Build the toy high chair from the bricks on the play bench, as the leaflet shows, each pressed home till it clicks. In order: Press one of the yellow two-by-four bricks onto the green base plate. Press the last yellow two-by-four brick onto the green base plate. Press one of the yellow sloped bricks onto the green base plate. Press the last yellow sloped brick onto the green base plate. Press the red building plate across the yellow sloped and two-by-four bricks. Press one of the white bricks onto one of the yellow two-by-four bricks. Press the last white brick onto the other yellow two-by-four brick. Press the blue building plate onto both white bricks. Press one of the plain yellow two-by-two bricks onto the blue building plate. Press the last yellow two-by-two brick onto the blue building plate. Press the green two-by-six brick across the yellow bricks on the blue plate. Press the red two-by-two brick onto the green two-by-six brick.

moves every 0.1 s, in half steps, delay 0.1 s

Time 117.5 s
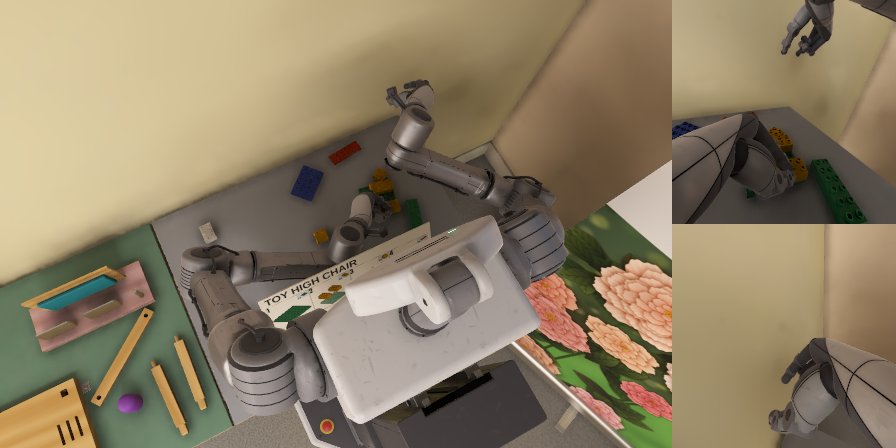C571 R553781437459573555580500560026t514521634i516580635m507547580r489543571e626775357 L548822371566573518522503403000t517459633i519446635m507453574r489455566e441767311

Lt502489497i501510496
L502520492t501494499i500506498m500500501r500500501
L500510491m500500502
L502500492t501493498r500501502e501494507
L500490496e498488513
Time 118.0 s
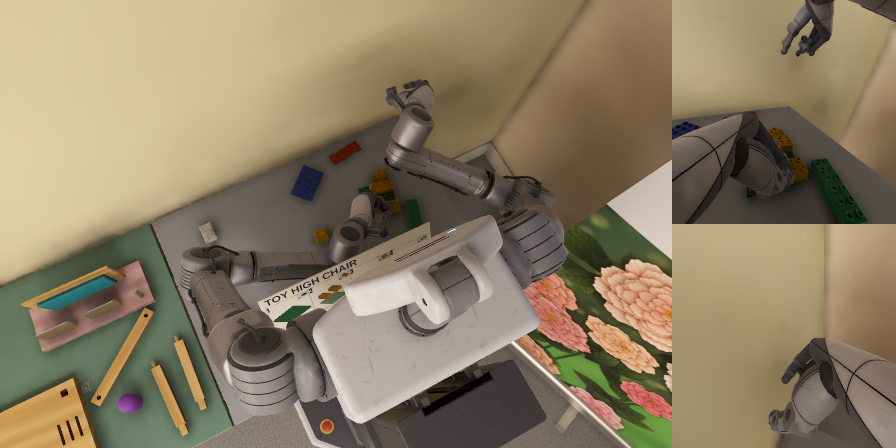C571 R553781437459573555580500560026t514521634i516580635m507547580r489543571e626775357 L548822371566573517522503403000t517458634i519446635m507453575r489455566e440767311

L500482496t501492498m500500501e496488512
L500484496t501491498i501508498e496490507
L499492497t501490497i501509497
Lt501489497i502511496m500500499r500500499
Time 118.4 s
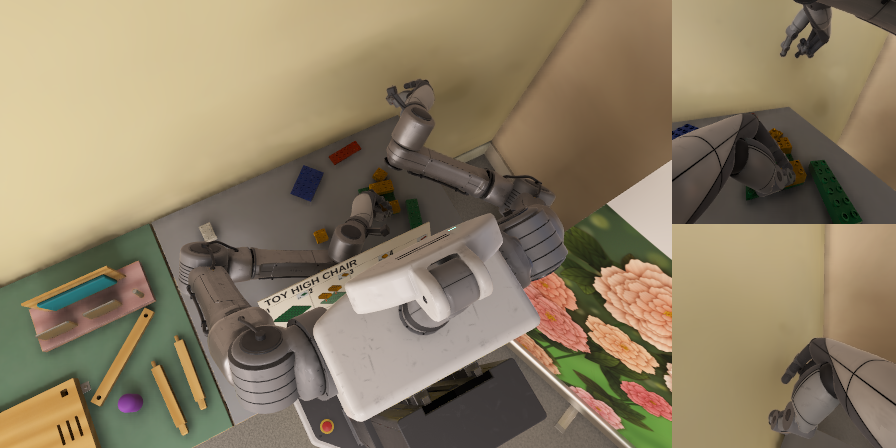C571 R553781437459573555580501560026t514521634i516580635m507547580r489543571e626775357 L549820370565574517522502403000t517457634i519445635m507453576r489456568e440765313

Lt501490497i501509497
R499498497 Lt501488496i501510496
Lt501493498i500504498m500500497r500499497
L499498497t500497499i500499500m500500499r500499499
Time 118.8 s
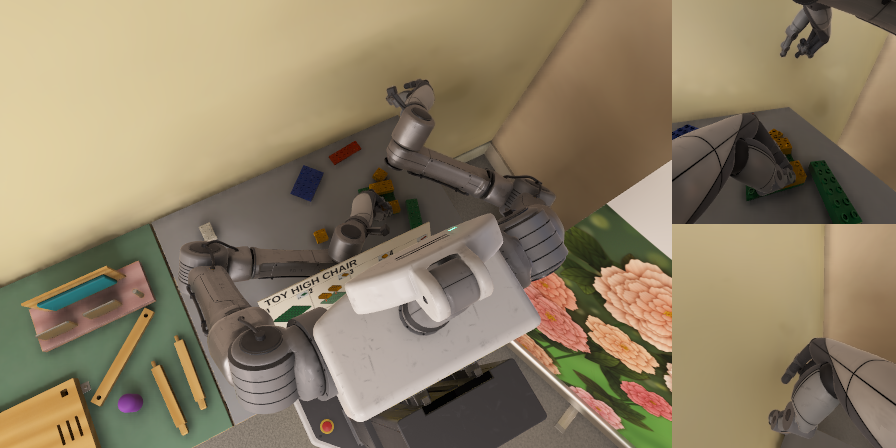C571 R553781437459573555580501560026t514521634i516580635m507547580r489543571e626775357 L549820370565574517522502403000t517458635i518447635m507453575r489456567e440765313

Lt500497499m500500501r500500501
Lm500500504r500501503
Lr500501503
Lm500500502
Lm500500501
Lr500500501
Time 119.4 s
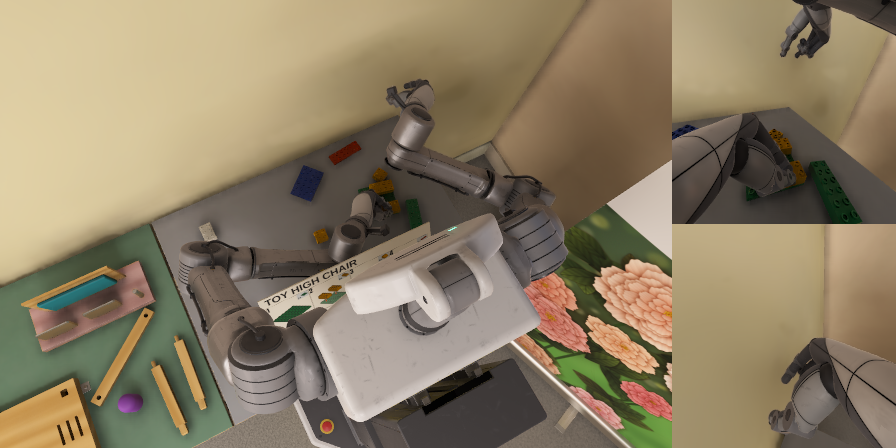C571 R553781437459573555580501560026t514521634i516580635m507547580r489543571e626775357 L549820370565574517522502403000t517459635i518447635m507453578r489457569e440765313

hold
hold
Li500498500
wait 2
Lt501497498
hold
Lt501496499i500499500
Lt501495499i501500500m500500498r500499498
L496488496t501497499i500498500
L487466494t499507500i499487502m500500501r500500501
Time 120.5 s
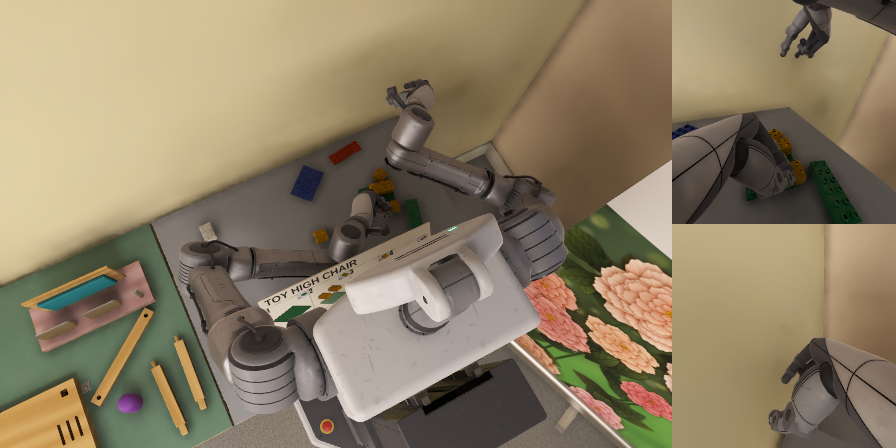C571 R553781437459573555580501560026t514521634i516580635m507547580r489543571e626775357 L549820370565574517522502403000t517460634i519447635m507453577r489456569e440765313

L470452485499502502500t497519500i497474502m500500503r500501503e461466507
L437456470500504504500t497521500i498471502m500500504r500501503e433450495
L410466461499508506500i498477499m500500502e412442478
L397476455498508508500i499491498e406440464
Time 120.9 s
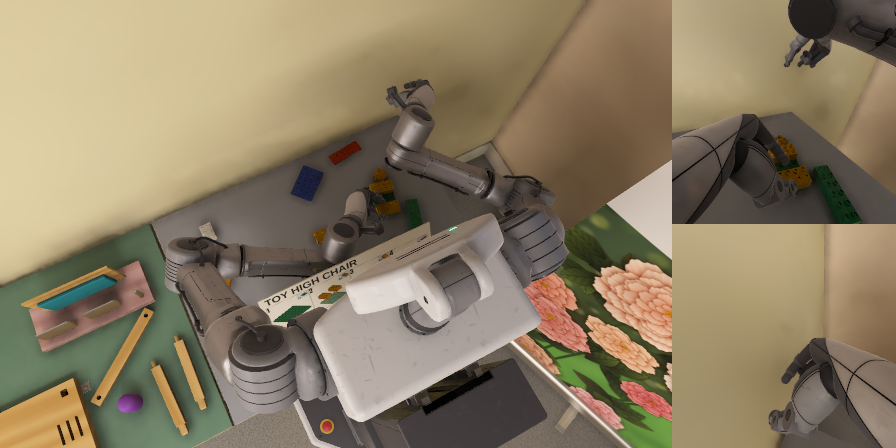C571 R553781437459573555580501560026t514521634i516580635m507547580r489543571e626775357 L542812367564575516521502402021t514476634i517425638m507453579r489457571e432759313

L395486454497510510500e410438457
L395490454497510510500t500500499i500502499e413434450
L395494454497510510500t500499500e419432444
L395496454496512512500e425430440
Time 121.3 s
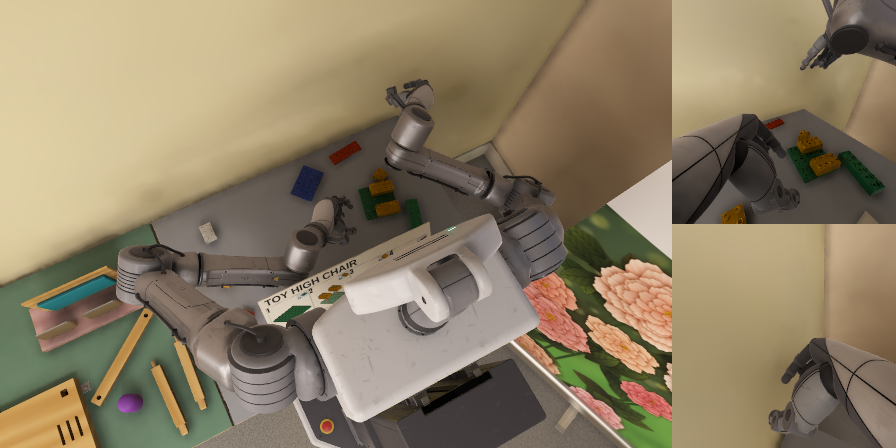C571 R553781437459573555580501560026t514521634i516580635m507547580r489543571e626775357 L520809358560580511515502401031t513482634i516416636m507453580r489457571e413746304

L395498452498512513500e431428436
L396496452498512513500i500501500e437428433
L395496454498512513500e444426429
L395496454496512512500t500499500i500501500e452426427
